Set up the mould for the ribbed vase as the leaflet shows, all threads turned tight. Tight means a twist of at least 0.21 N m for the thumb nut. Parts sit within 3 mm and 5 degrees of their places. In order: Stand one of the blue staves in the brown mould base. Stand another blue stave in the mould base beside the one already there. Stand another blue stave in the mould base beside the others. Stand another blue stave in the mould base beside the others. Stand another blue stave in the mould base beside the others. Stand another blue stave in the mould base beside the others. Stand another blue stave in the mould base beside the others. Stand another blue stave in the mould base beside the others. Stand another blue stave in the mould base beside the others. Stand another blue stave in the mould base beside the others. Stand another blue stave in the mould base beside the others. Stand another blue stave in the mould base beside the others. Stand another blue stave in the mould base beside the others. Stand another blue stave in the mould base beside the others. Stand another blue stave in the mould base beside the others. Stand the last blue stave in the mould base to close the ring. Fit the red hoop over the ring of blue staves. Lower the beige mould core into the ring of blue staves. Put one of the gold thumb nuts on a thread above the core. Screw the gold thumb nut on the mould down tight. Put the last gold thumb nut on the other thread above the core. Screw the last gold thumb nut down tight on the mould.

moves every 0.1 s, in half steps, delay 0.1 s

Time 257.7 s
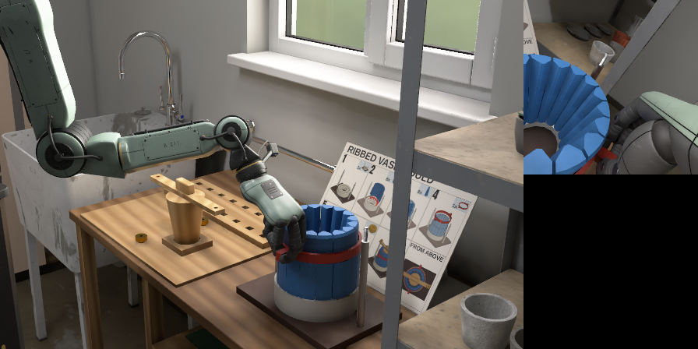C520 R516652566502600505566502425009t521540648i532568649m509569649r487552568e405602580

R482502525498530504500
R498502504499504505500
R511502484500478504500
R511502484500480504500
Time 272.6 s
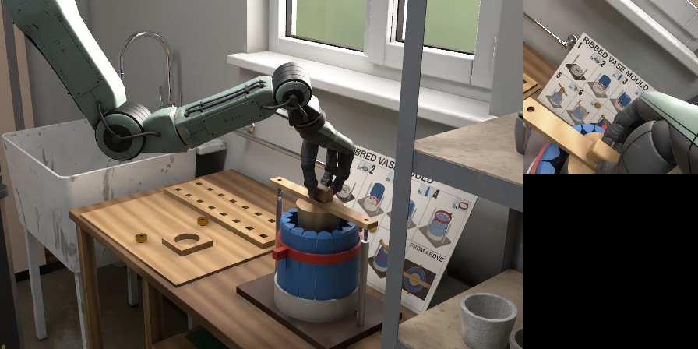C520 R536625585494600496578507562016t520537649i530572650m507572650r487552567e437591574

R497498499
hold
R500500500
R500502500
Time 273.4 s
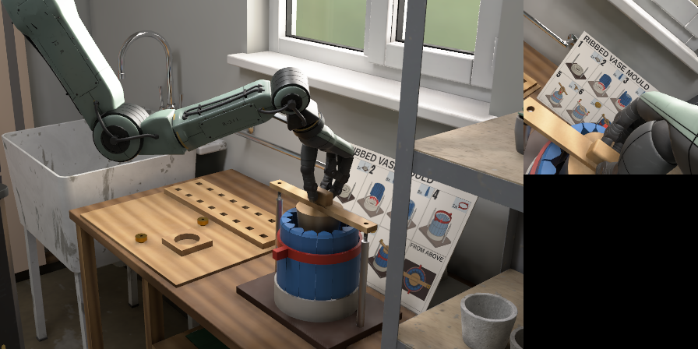C520 R536627585494600496578507562016t520537649i530572650m507572650r487552567e436592574

R500502500
hold
hold
R497506499
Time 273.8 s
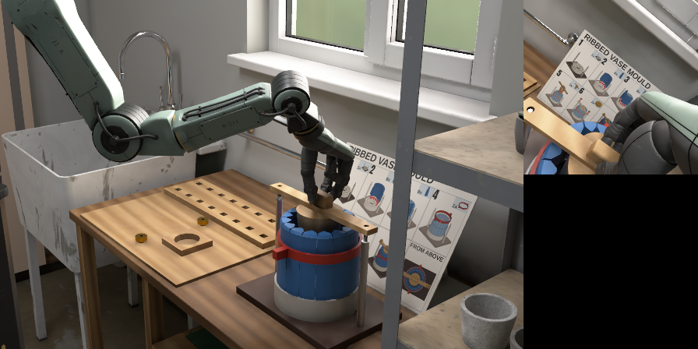C520 R536629585494600496578507562016t520537649i530572650m507572650r487552567e436592574

R497518499
R498522501
R500518500
hold
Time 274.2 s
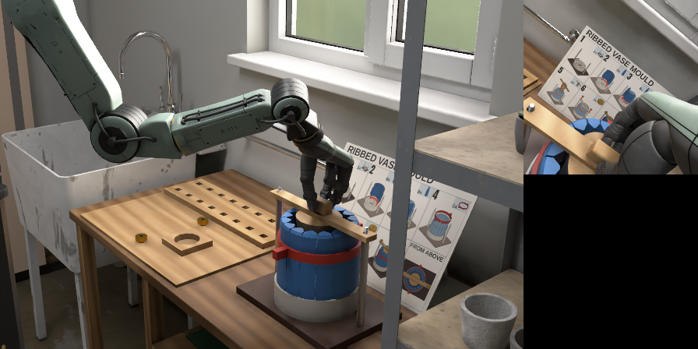C520 R536633585494600496578507562016t520537649i530572650m507572650r487552567e435592574

R500498500
hold
hold
R498498501t500518494i499492497m500490495
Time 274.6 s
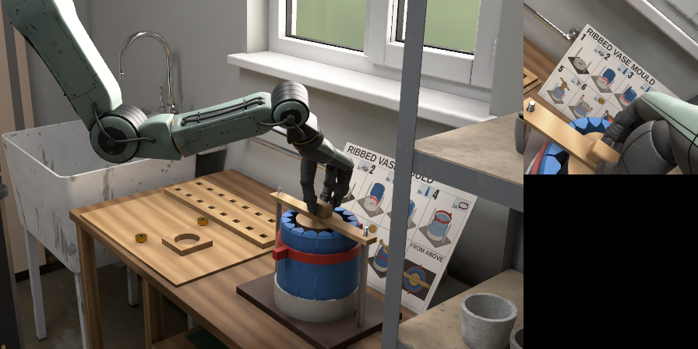C520 R536634585494600496578507562016t520537649i530572650m507572650r487552567e435592574

Rt500506498i500497499m500496498
Rt500499500i500501500m500501500
hold
Ri500501500m500501500
Rt500500499i500501500m500501500
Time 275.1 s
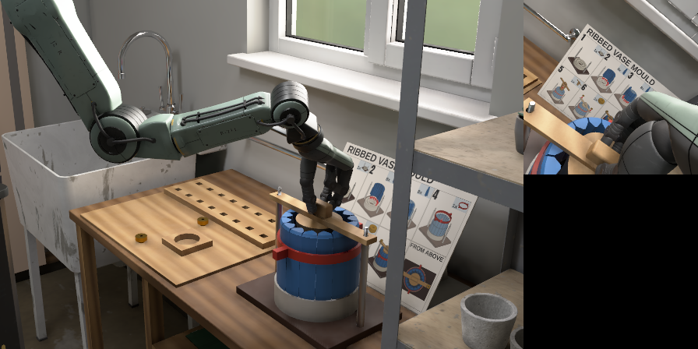C520 R536634585495600496578506562020t520534649i531574650m508574650r487552567e435592574

Rt500498500i500503500m500503500
R500498500t500494500i500507500m500507500r500498503
R500486500t500491500i500510500m500510500r500497507
R500472500t500490500i500511500m500511500r500497508
R500464500i500509500m500509500r500499507
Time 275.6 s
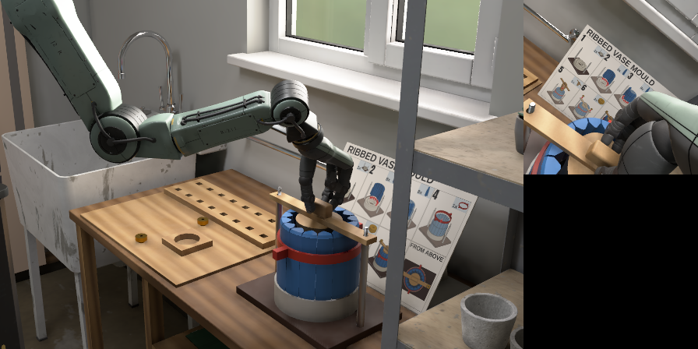C520 R536632585495600496578506562033t519529649i531581650m508581650r487550571e435592574

R498464501i500505500r500500505
R493466509500498500500r500500504
R483472519500492500500t500501500i500499500m501499500
R470486536500486500500t500501500i500499500
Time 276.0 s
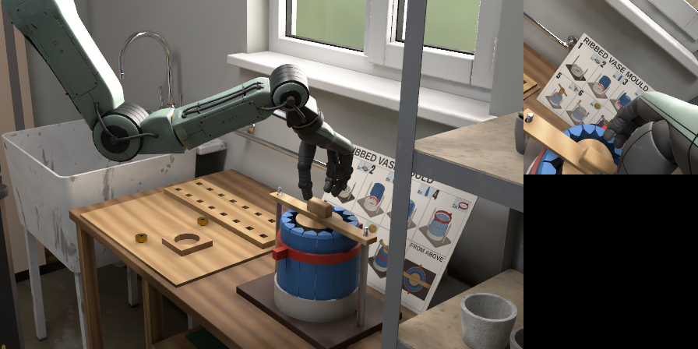C520 R535625586495600496578506563048t519523649i531590650m508590650r487549579e436592574

R460498551500480500500m500499500
R449510567500474500500
R441520577503470501500
R437526581503466501500
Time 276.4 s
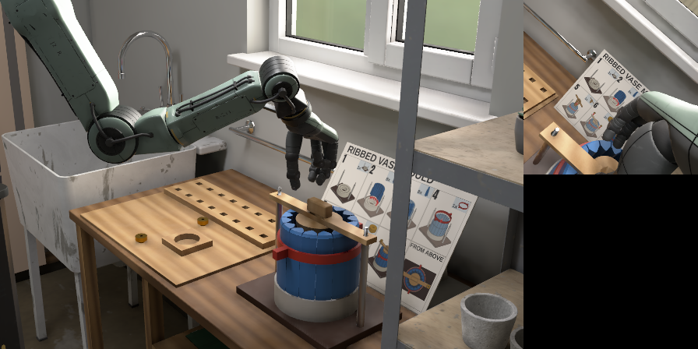C520 R527624596496600495568506573046t519524649i531589650m508589650r487548580e432594578

R437528581502466499500
R437532581502466499500
R438534580503466501500
R440536579503468501500
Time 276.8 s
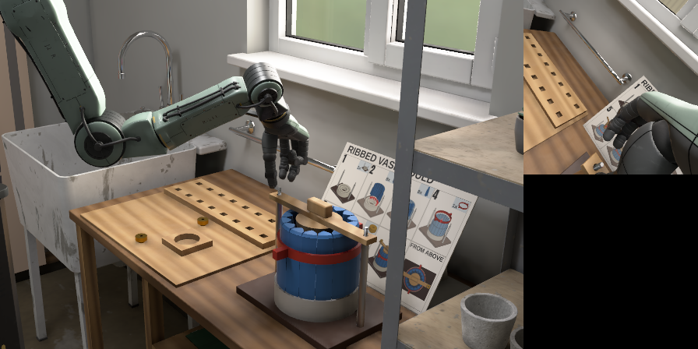C520 R513630615498600495547505588046t519524649i531589650m508589650r487548580e423598582

R442540578503468501500
R443544577503466501500
R443548577503466501500
R445548576503466501500
